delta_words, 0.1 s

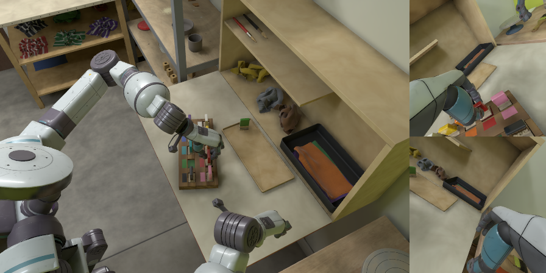R 167 939 339, 0 100 0, 90 0 43, 74, tips 21 10 153, 30 105 154, 5 106 155. L 12 1002 676, 5 100 5, -99 6 -9, 8, tips 22 -44 153, 30 -71 154, 6 -73 154. Base. Camera 1088, 0 80 61, 100 0 0

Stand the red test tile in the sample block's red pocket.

R right 0t500500500i500500500m500500500 L down 3 tipaway 0 close 8t502489497i499508498m500503499 B500500500
